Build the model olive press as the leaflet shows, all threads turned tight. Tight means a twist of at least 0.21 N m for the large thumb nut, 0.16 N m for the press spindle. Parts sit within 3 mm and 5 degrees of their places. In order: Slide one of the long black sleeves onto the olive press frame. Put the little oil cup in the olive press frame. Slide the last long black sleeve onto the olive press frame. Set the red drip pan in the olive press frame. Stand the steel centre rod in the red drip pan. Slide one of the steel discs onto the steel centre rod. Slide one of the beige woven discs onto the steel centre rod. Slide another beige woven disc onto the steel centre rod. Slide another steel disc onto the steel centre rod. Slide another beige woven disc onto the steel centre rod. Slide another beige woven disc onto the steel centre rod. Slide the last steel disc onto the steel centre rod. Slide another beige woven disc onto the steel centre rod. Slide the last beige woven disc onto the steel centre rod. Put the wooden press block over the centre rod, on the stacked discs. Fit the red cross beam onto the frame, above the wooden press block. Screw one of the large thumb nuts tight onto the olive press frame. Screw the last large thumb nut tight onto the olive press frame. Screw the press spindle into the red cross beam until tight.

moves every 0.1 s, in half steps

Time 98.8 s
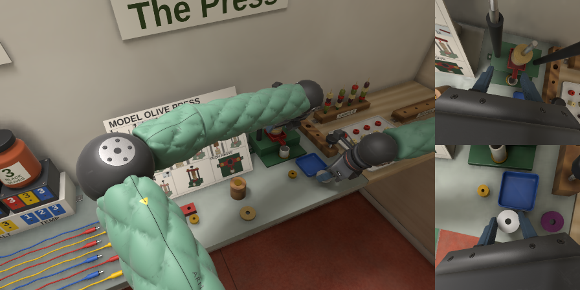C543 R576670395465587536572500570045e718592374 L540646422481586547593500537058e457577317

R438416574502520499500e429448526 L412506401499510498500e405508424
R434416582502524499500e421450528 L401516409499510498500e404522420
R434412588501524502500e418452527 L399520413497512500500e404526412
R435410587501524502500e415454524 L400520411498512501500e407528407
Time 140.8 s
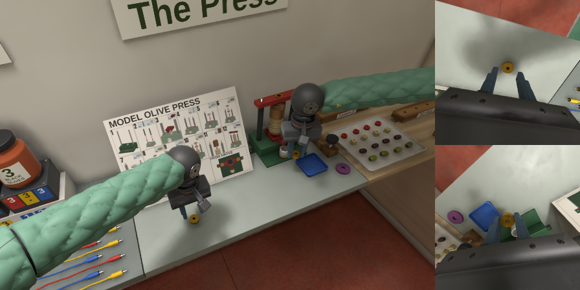C543 R555656404500600500400500492029e681590391 L474671357500600500408500460040e412580252

R502386562500470500500e485474496
R503394573500462500500e477480500
R504402585500456500500e472488503
R504410592502454499500e465490507
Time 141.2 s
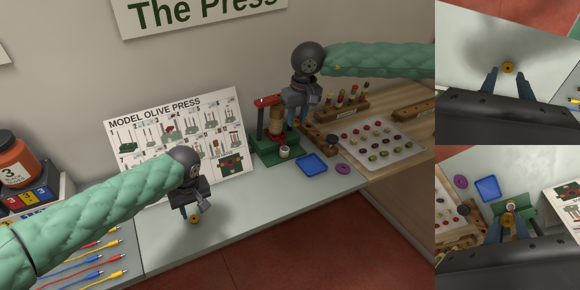C543 R555635421500600499406499465029e679584390 L474671357500600500408500460040e412580252

R505412599502452499500e458490507
R504414598502450499500e452494509
R503418593501452502500e446494511
R502434586501456502500e446496511
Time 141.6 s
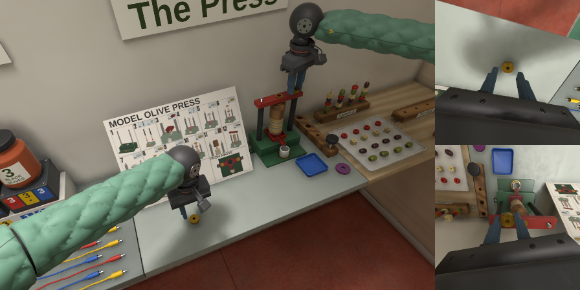C543 R555618441499600499424499435029e672581390 L474671357500600500408500460040e412580252

R503466573503462500500e447504513
R504500552502474499500
R504518525502486499500
R503518508
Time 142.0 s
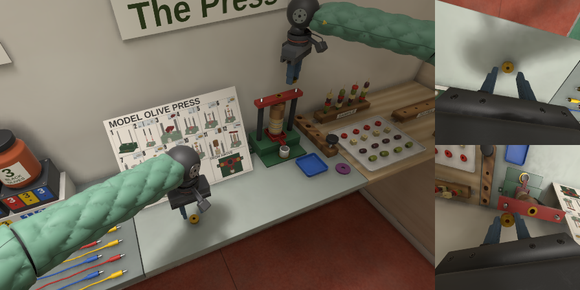C543 R555618450500600500436500423029e667582391 L474671357500600500408500460040e412580252

L503496498
R503502498
hold
hold
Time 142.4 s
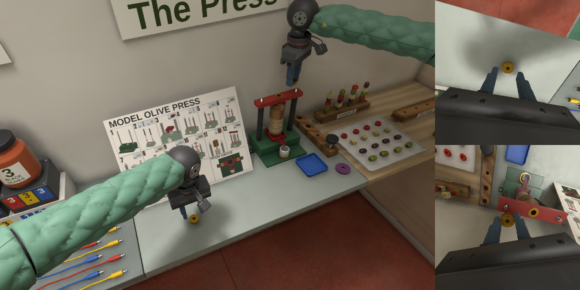C543 R555619450500600500436500423029e667583392 L474671357500600500408500460040e412580252

hold
hold
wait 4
R516498485
R527498477
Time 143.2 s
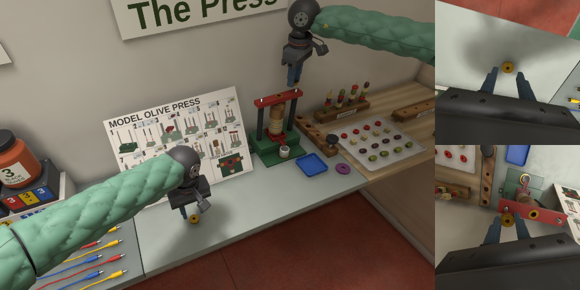C543 R557620449500600500436500424029e669583392 L474671357500600500408500460040e412580252

R526500481
R511504492
R503512498
R499516498
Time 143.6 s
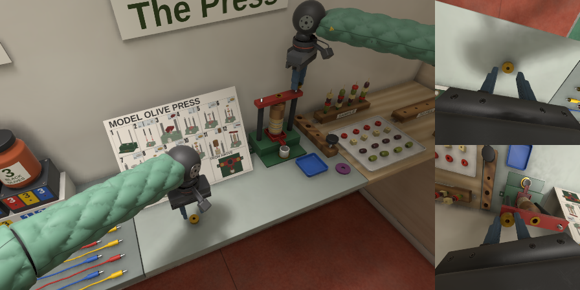C543 R559622447500600500436500423029e672584391 L474671357500600500408500460040e412580252

R500512497
R502506496
R503500498
hold
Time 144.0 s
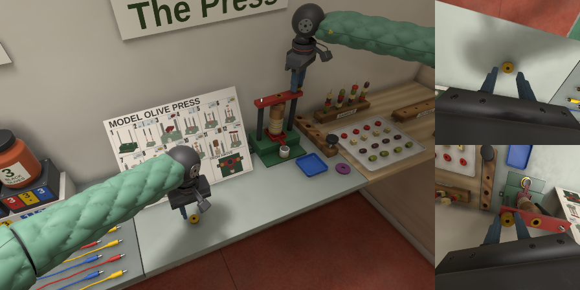C543 R559623447500600500436500423029e673585391 L474671357500600500408500460040e412580252

hold
R503500498500546500500e486496501
R503500498500590500500
R503500498500612500500
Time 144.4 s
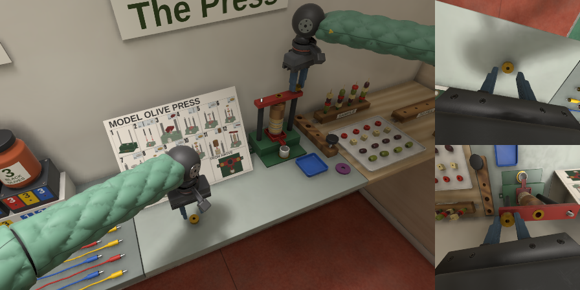C543 R559623447500600500411500455029e673583391 L474671357500600500408500460040e412580252

R503500498500616500500e484486499
R503500498500614500500
R503500498500618500500e483482498
R503500498500620500500
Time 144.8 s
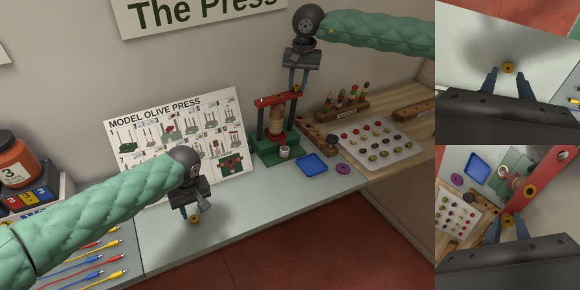C543 R559623447500600500406500535029e672579389 L474671357500600500408500460040e412580252

R503500498500618500500e480482497
R503500498500620500500
R503500498500618500500e479482496
R503500498500620500500
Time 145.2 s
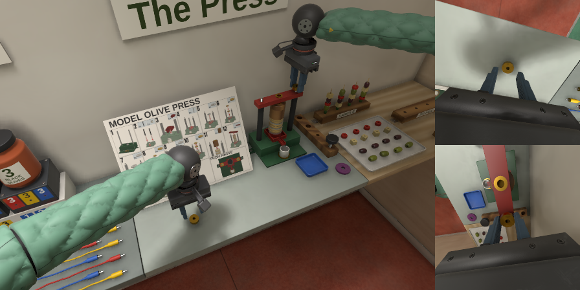C543 R559623447500600500465500594028e672574387 L474671357500600500408500460040e412580252

R503500498500620500500e475478497
R500498497500616500500
R500498497500618500500
R502498499500620500500e475478494
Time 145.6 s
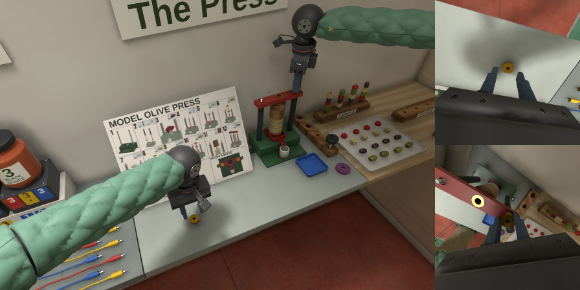C543 R559623447500600500547500588027e671568385 L474671357500600500408500460040e412580252

R502498499500620500500
R502498499500620500500
R502498499500620500500e472476493
R502498499500618500500
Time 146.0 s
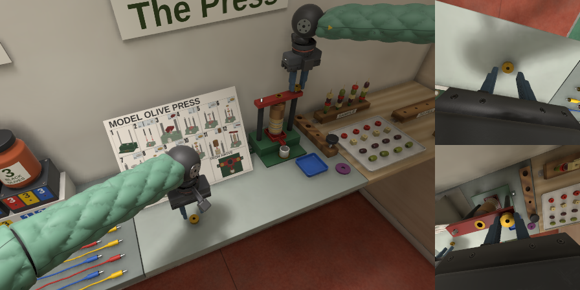C543 R559623447500600500597500522027e669562382 L474671357500600500408500460040e412580252

R502498499500618500500e469472489
R502498499500618500500
R502498499500620500500
R502498499500618500500e463470488
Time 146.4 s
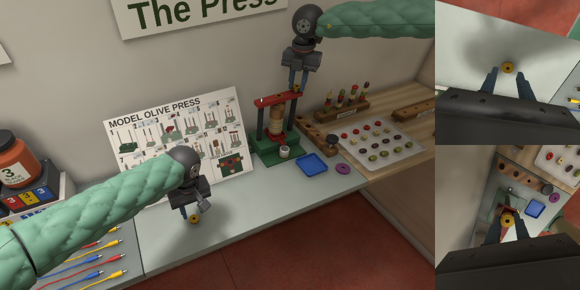C543 R559623447500600500581500441027e666554378 L474671357500600500408500460040e412580252

R502498499500622500500
R502498499500622500500
R503498498500626500500
R503498498500622500500e451466482
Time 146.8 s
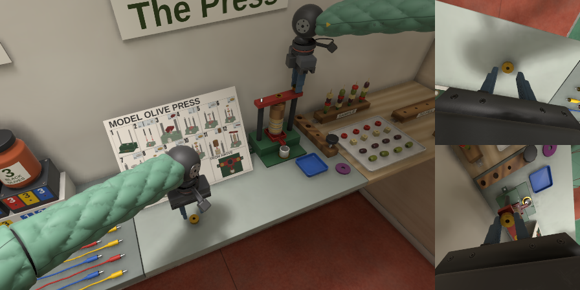C543 R559623447499600500506500400027e661546373 L474671357500600500408500460040e412580252

R503498498500590500500
R503498498499540498500
hold
R503498498500500500500
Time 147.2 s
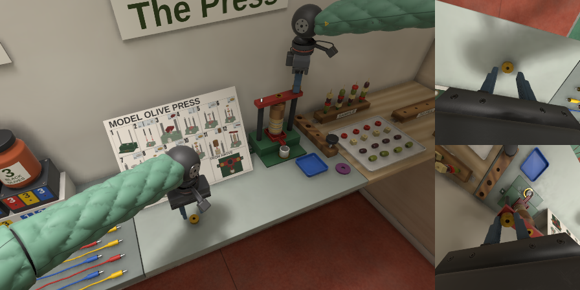C543 R559623447500600500478500403027e657541369 L474671357500600500408500460040e412580252

hold
R503498498500500500510
R503498498500490500500e494526522
R503496498500478500500e507542532
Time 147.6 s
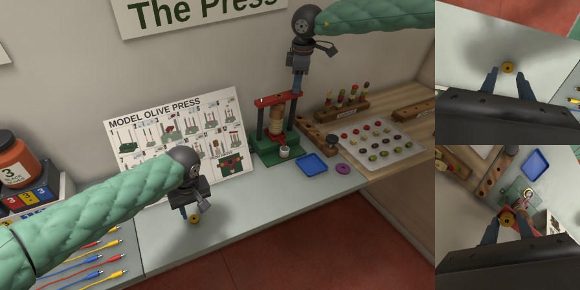C543 R559623447500600500482500402037e658542370 L474671357500600500408500460040e412580252

R504496499500444500500
R504496502500406500500
R504498499500386500500
R503498498500382500500
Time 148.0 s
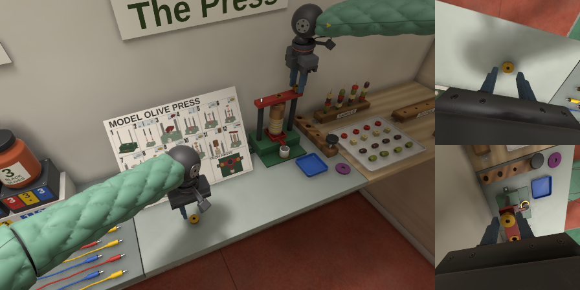C543 R559623447500600500546500411037e664550375 L474671357500600500408500460040e412580252

R503498498500380500500
R502496499498378501500e501550532
R502496499498382501500
R503498498500382500500
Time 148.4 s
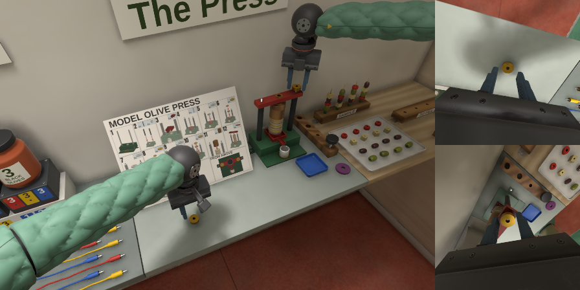C543 R559623447500600499597499478037e668559380 L474671357500600500408500460040e412580252

R503498498501382502500e497542525
R503498498501382502500
R503498498500382500500
R502498499500380500500e490542523
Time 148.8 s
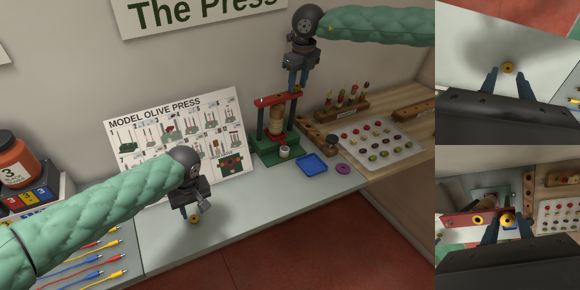C543 R559623447500600500581500559037e670566384 L474671357500600500408500460040e412580252

R502498499500382500500
R503498498500382500500e487534520
R503498498500382500500
R502496499500388500500e484518512
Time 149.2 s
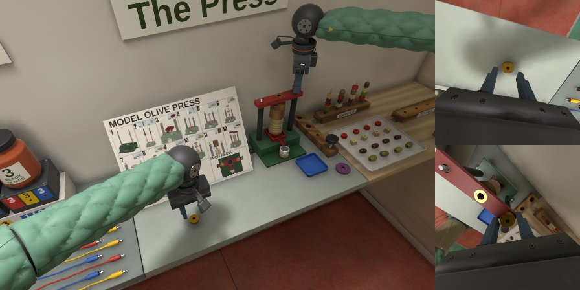C543 R559623447500600500510500599037e671572386 L474671357500600500408500460040e412580252

R502498499500390500500
R500496497500390500500e485524514
R503498498498384501500
R502496499500384500500e486530515
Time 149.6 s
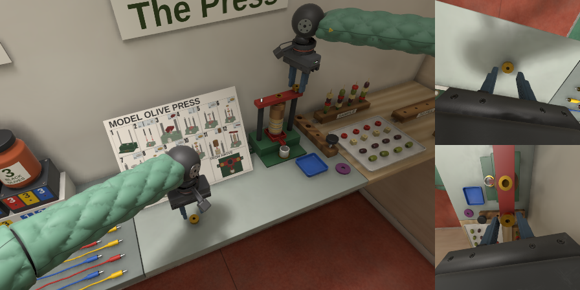C543 R559623447500600500435500576037e672575388 L474671357500600500408500460040e412580252

R503500500500384500500
R503498498500388500500
R503498498500386500500e488530514
R502496496500384500500
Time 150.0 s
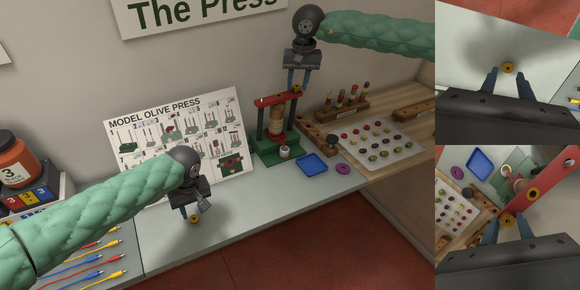C543 R559623447500600500400500505037e673580390 L474671357500600500408500460040e412580252

R500496497500386500500e484524512
R502500499500394500500
R502498499500432500500
R503498498500472500500
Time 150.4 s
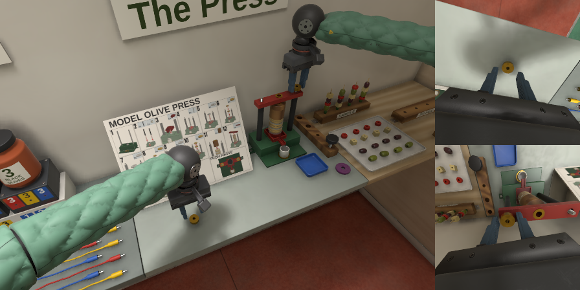C543 R559623447500600500415500447037e673584391 L474671357500600500408500460040e412580252

hold
hold
R502496499500514500482
R502496499500530500500
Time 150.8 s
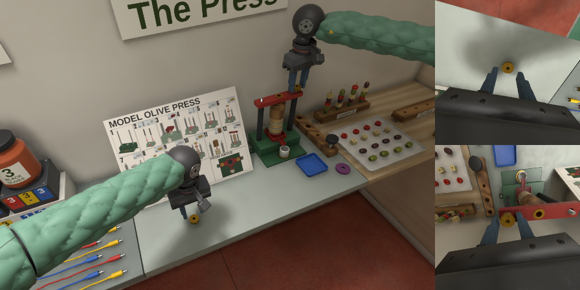C543 R559623447500600500412500452036e673584391 L474671357500600500408500460040e412580252

R502496499500564500500e483492500
R503498498500594500500
R503498498500612500500e483484498
R503498498500614500500
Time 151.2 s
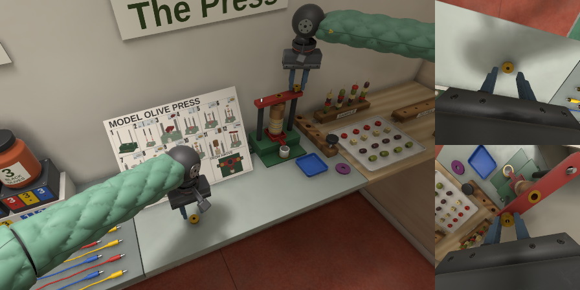C543 R559623447500600500401500516027e672580390 L474671357500600500408500460040e412580252

R503498498500614500500
R503498498500612500500e483484498
R502498499500616500500
R502498499500616500500e479480496
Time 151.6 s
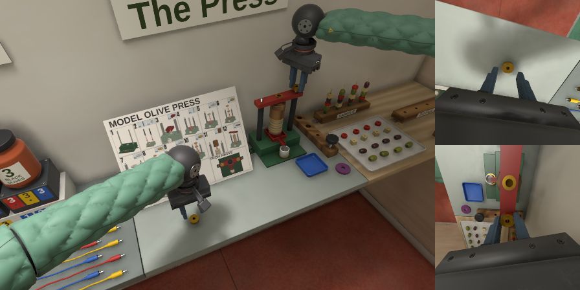C543 R559623447500600500444500583027e672576388 L474671357500600500408500460040e412580252

R502498499500618500500
R502498499500620500500
R502498499500618500500e479480496
R502498499500622500500
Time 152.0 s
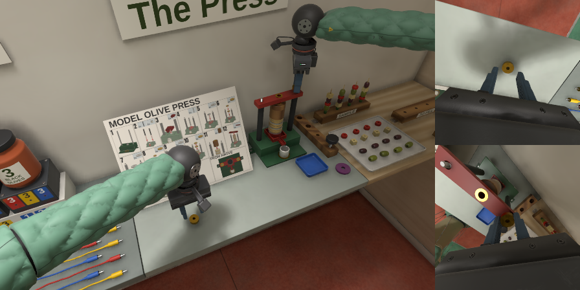C543 R559623447500600500526500597027e671570386 L474671357500600500408500460040e412580252

R502498499500618500500e475476494
R502498499500620500500
R502498499500618500500
R502498499500620500500e472476493
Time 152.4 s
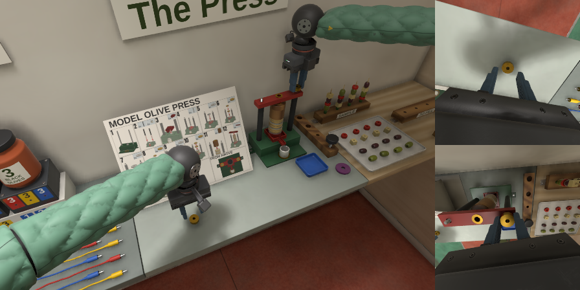C543 R559623447500600500590500544027e670564383 L474671357500600500408500460040e412580252

R502498499500620500500
R502498499500618500500e470472490
R502498499500620500500
R502498499500620500500
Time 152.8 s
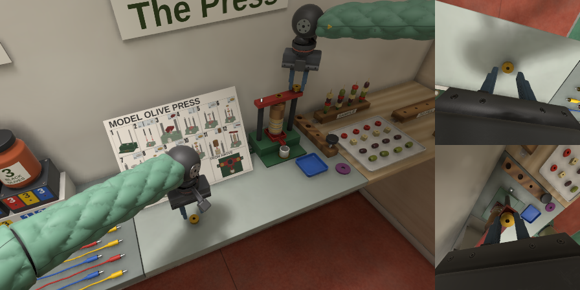C543 R559623447500600500592500461027e667557379 L474671357500600500408500460040e412580252

R502498499500618500500e465472487
R502498499500622500500
R502498499500624500500
R502498499500624500500e458468484
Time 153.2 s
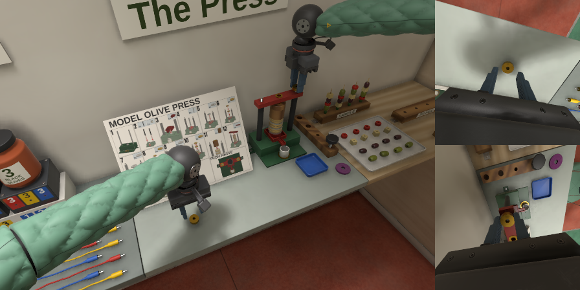C543 R559623447500600500529500404027e663549374 L474671357500600500408500460040e412580252

R502498499500624500500
R502498499500588500500
R503498498500544500500
hold
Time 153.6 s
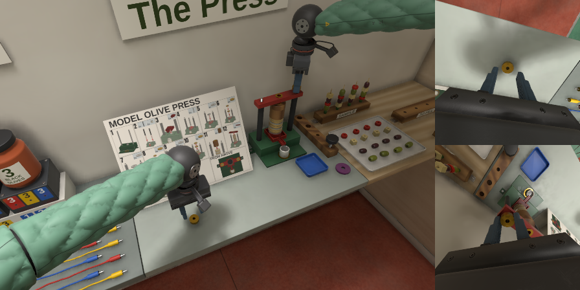C543 R559623447500600500478500403027e659542370 L474671357500600500408500460040e412580252

hold
R503498498500486500510e494528522
R502498499500468500500e505546534
R502498499500432500500
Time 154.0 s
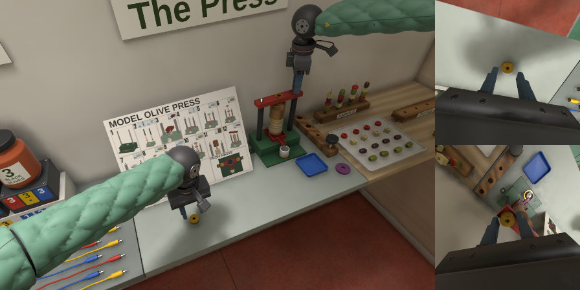C543 R559624447500600500493500400037e661545372 L474671357500600500408500460040e412580252

R503496498500398500500
R506496498500380500500
R503498498500378500500
R503498498500382500500e501548532
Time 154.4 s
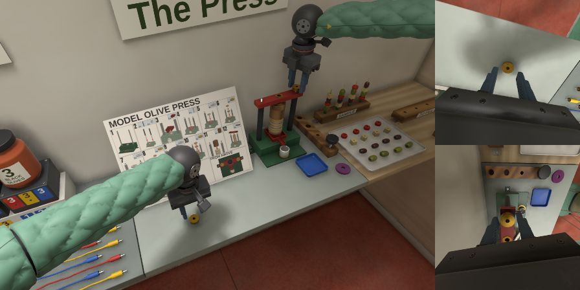C543 R559623447500600500570500428037e666554378 L474671357500600500408500460040e412580252

R502498499500380500500
R503498498500382500500
R502498499500380500500e495544526
R503498498500380500500
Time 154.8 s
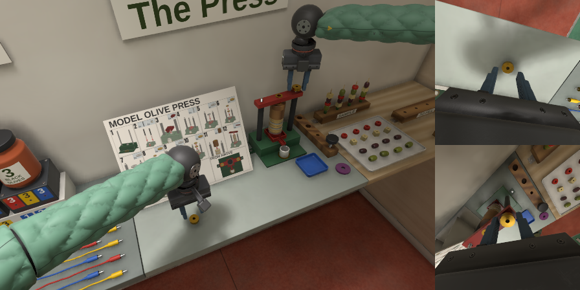C543 R559623447500600500600500505037e669562382 L474671357500600500408500460040e412580252

R502496499500380500500
R503498498498382501500e491540522
R502498499498382501500
R503496498500382500500
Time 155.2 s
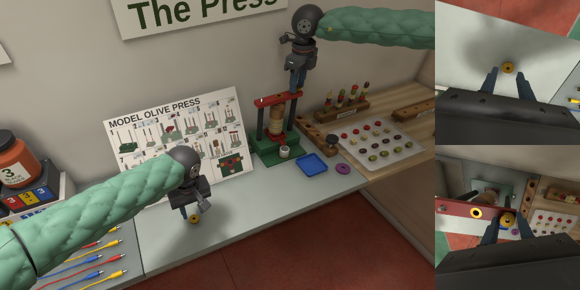C543 R559623447500600500562500578037e671569385 L474671357500600500408500460040e412580252

R503498498500382500500e490536520
R503498498500382500500e487520512
R502498499501390502500
R500496497501392502500e485522514
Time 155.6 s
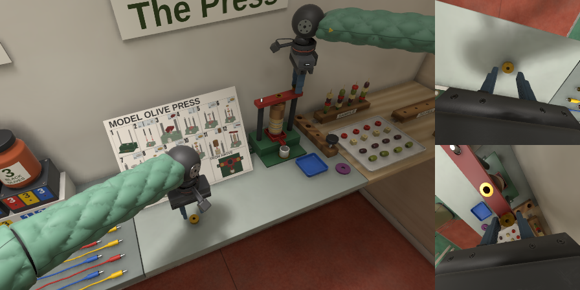C543 R559623447500600500485500599037e672573387 L474671357500600500408500460040e412580252

R502498499500388500500
R502496499500384500500
R503498498500384500500e485530516
R503498498500384500500
